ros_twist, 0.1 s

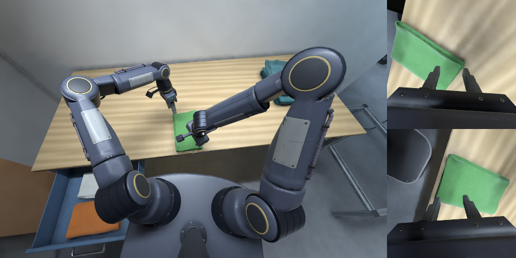R 356 35 902, 17 14 -97, 75 62 23, 49. L 526 176 901, -18 -15 -97, 75 62 -23, 49. Base. Head 6 60. Camera 39 8 1555, 49 5 -87, 10 -100 0

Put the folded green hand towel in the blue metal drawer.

right_twist: {linear: {x: -0.010, y: 0.022, z: -0.018}, angular: {x: 0.00, y: 0.00, z: -0.43}}
right_gripper: {position: 0.049}
left_twist: {linear: {x: 0.032, y: -0.075, z: -0.022}, angular: {x: -0.01, y: 0.00, z: -0.44}}
left_gripper: {position: 0.049}
cmd_vel: {linear: {x: 0.000, y: 0.000}, angular: {z: 0.00}}
head: {pan: 0.00, tilt: 0.00}
